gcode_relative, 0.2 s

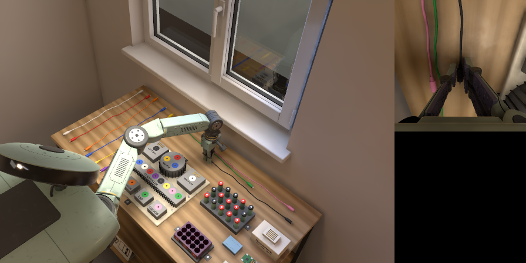R 877 86 800, 0 0 -100, -100 -1 0, 12. Base. Camera -35 -651 2170, 52 47 -71, 70 -71 4

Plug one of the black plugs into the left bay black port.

G91 G1 X-6.0 Y2.6 Z37.7 A-1.9 B-0.1 C3.4 S9.4
